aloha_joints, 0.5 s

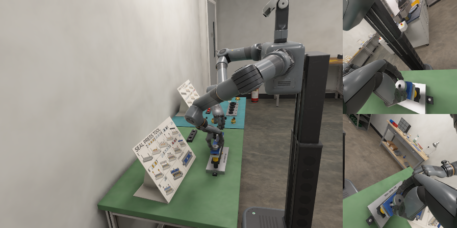R joints 78 47 -102 122 84 -28 -22, 365 48 178, 0 0 -100, -29 96 0, 27, tips 17 24 123, 25 68 124, 6 68 124, -14 43 56. L joints 56 77 -83 111 118 -70 -111, 377 261 153, -1 -2 -100, 80 60 -2, 27, tips 17 -25 123, 26 -69 124, 6 -69 123, -14 -42 56. Torso joints 872. Base. Camera 262 1330 721, 28 -90 -33, -96 -27 -10
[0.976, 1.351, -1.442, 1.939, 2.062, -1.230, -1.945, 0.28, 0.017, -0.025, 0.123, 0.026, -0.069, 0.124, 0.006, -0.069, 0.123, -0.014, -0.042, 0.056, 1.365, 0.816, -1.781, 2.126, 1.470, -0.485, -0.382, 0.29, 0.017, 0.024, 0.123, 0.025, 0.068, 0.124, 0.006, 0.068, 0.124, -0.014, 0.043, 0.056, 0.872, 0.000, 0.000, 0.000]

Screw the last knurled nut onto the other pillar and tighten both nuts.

[0.974, 1.349, -1.444, 1.943, 2.060, -1.227, -1.943, 0.12, 0.019, -0.048, 0.116, 0.025, -0.060, 0.122, 0.006, -0.061, 0.120, -0.013, -0.043, 0.056, 1.351, 0.801, -1.786, 2.106, 1.472, -0.483, -0.404, 0.13, 0.018, 0.040, 0.119, 0.024, 0.059, 0.122, 0.006, 0.060, 0.122, -0.013, 0.042, 0.056, 0.872, 0.000, 0.000, 0.000]
